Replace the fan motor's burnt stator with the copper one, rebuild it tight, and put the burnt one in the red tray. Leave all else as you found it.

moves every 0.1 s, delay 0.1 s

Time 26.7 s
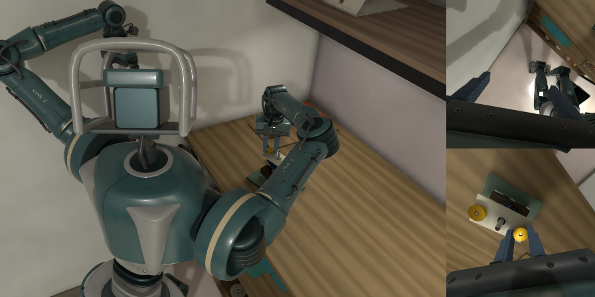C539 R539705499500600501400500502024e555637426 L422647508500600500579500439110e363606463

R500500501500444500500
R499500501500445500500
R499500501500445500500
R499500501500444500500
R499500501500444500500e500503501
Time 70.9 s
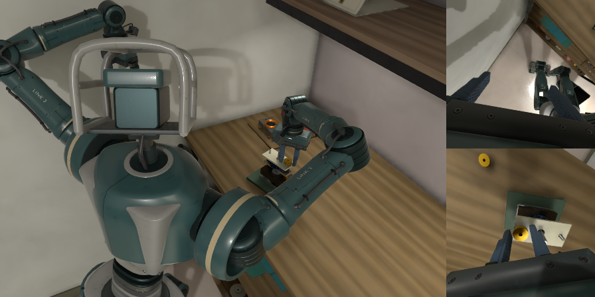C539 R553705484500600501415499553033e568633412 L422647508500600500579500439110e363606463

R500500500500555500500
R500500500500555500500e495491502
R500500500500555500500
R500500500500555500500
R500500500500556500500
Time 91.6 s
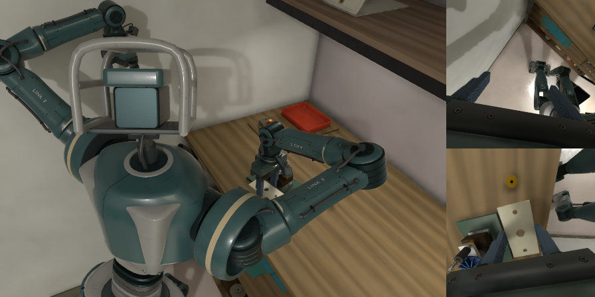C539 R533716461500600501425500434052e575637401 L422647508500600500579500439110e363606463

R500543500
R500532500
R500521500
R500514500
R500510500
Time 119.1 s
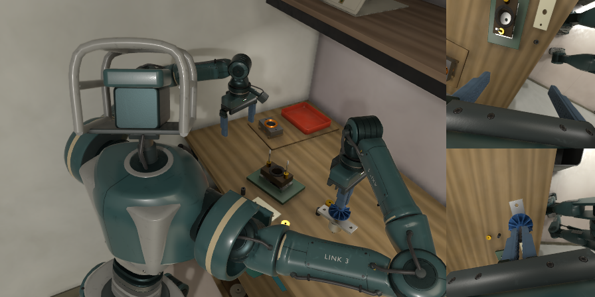C539 R571672407500600501425501434007e578641335 L511683501499600500426500433110e439646512

hold
L506503499500501500460
L514507498500501500460
L523513498500500500460
L531518497500500500460
L536521497501500500460
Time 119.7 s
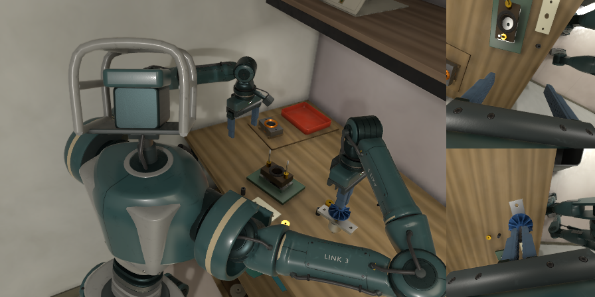C539 R571672407500600501425501434007e578641335 L516685501499600500425500433093e444647510

L538522496501500499460
L536521496501500499462
L531520497
L522517498
L513513499
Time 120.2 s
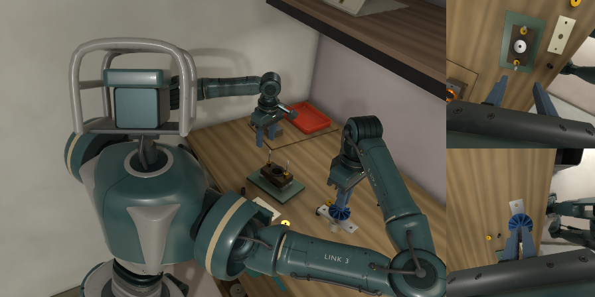C539 R571672407500600501425501434007e578641335 L535696499499600501425500433048e462652502

L506506500
hold
hold
hold
L499506500
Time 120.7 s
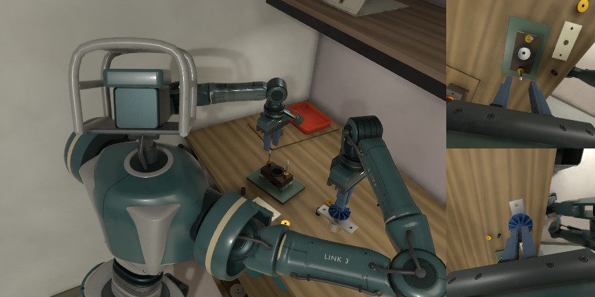C539 R571672407500600501425501434007e578641335 L540700499500600501425501434033e465653499

L499514500
L500523500e500507501
L500527500e501510500
L500528501
L499528500500501500500
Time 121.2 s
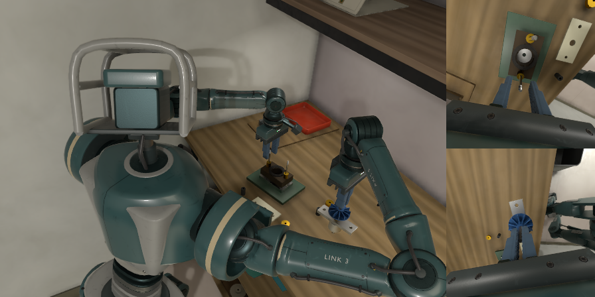C539 R571672407500600501425501434007e578642335 L540711499500600501425501434033e464657500

L499523500
L500516500500500500500
L500508500
hold
hold
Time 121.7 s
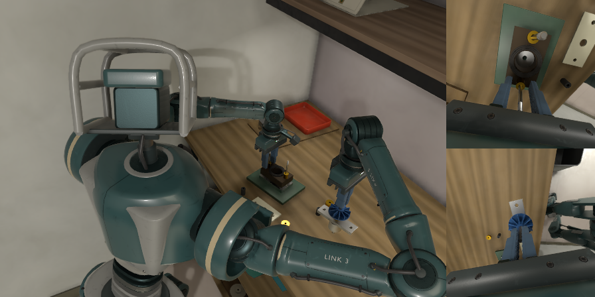C539 R571672407500600501425501434007e578641335 L539720499499600501425501434033e464663499

L500500500500500500479
hold
hold
hold
hold
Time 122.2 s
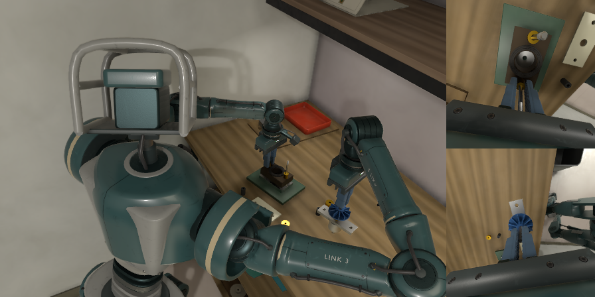C539 R571672407500600501425501434007e578641335 L539720499499600501425501434016e464663499

hold
L500499500500500500495
L500499500500500500504
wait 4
L500491500
L500481500
L499473500
L499468500
L500466500
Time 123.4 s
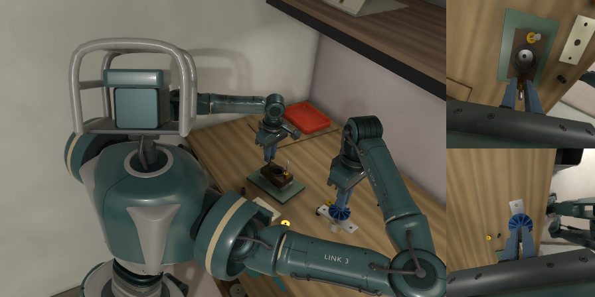C539 R571672407500600501425501434007e578641335 L539713499500600501425501434015e464659500

L500467501e501480499
L496470504
L490474510
L482485520
L474494530
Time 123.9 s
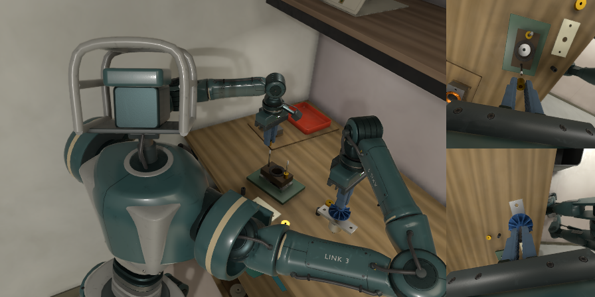C539 R571672407500600501425501434007e578641335 L537696501499600501425501434015e463650501

L468498537
L465501540
L467506538e469501514
L471514533
L479527523
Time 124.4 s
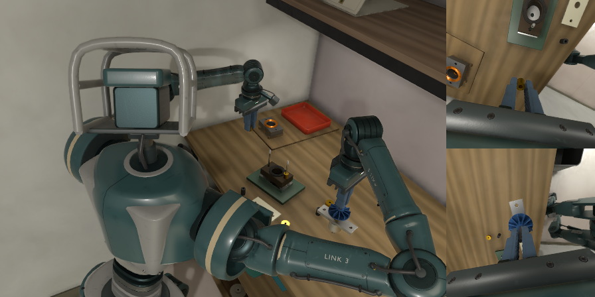C539 R571672407500600501425501434007e578642335 L521695520500600501425500434015e447651509

L488539514
L494548507
L498551502
L500550500e501521498
L501545500
